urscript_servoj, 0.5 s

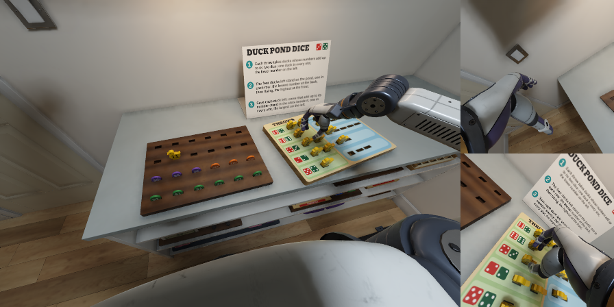R joints 82 96 -80 124 77 -58 25, 448 -405 901, 0 -1 -100, 99 13 0, 36, tips 15 21 124, 24 72 125, 6 72 125, -10 41 65, -22 40 59. L joints 119 49 -75 67 82 -96 17, 607 380 1218, 0 0 -100, -100 0 0, 96, tips 15 12 123, 21 -106 124, 4 -106 125, -13 -107 122, -28 -104 102. Torso joints 580. Base. Head -15 51. Camera 123 -19 1286, 61 -16 -78, -25 -97 0
servoj([1.4390, 1.6732, -1.3960, 2.1666, 1.3392, -1.0054, 0.4406]) # right
rq_move(160) # right
set_thumb([0.015, 0.021, 0.124]) # right
set_index([0.024, 0.072, 0.125]) # right
set_middle([0.006, 0.072, 0.125]) # right
set_ring([-0.010, 0.041, 0.065]) # right
set_little([-0.022, 0.040, 0.059]) # right
servoj([2.0800, 0.8587, -1.3094, 1.1757, 1.4270, -1.6816, 0.2976]) # left
rq_move(0) # left
set_thumb([0.015, 0.012, 0.123]) # left
set_index([0.021, -0.106, 0.124]) # left
set_middle([0.004, -0.106, 0.125]) # left
set_ring([-0.013, -0.107, 0.122]) # left
set_little([-0.028, -0.104, 0.102]) # left
set_torso([0.580])
set_base([0.000, 0.000, 0.0000])
set_head([-0.2546, 0.8931])

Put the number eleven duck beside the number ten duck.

servoj([1.4338, 1.3237, -1.3633, 2.2987, 1.0861, -1.2454, 0.9382]) # right
set_middle([0.006, 0.073, 0.125]) # right
set_ring([-0.010, 0.040, 0.066]) # right
set_little([-0.021, 0.039, 0.059]) # right
